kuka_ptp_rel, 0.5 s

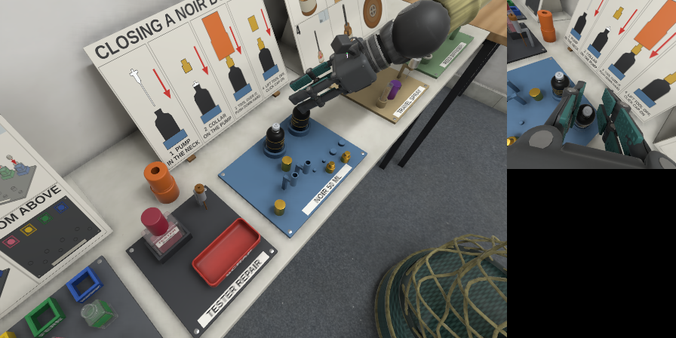R joints 111 -1 75 102 61 41 69, 622 433 107, 40 64 -66, 84 -54 -1, 32. Torso joints 482. Base. Camera 241 729 524, 51 -23 -83, -44 -90 -2

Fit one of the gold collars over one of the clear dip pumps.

PTP_REL {A1 1.31, A2 0.39, A3 0.73, A4 0.18, A5 2.20, A6 -0.05, A7 -1.26}
